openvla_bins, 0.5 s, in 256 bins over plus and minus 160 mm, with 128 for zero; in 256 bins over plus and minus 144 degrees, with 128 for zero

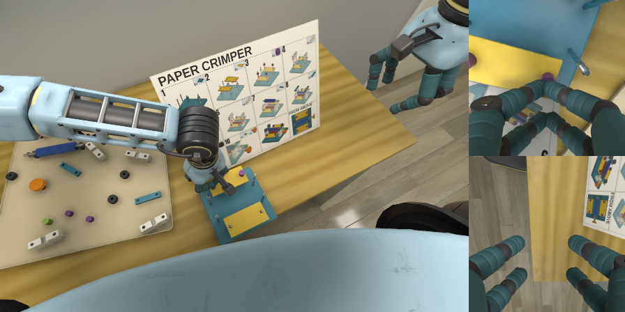R 274 -112 391, 0 45 89, -45 -80 41, 40, tips 19 -28 131, 19 28 131, -19 28 131, -19 -28 132. L -66 55 562, -4 41 91, -76 58 -29, 0, tips 18 3 128, 19 -6 130, -19 -5 131, -19 5 130. Base. Head -13 63. Camera 604, 0 -45 -89

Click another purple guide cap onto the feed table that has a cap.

128 127 129 128 128 128 90 128 128 128 128 128 128 128 128 128 128 128 128 127 121 114 128 128 128 0 128 143 135 128 109 141 128 109 140 128 148 140 128 128 128 128 128
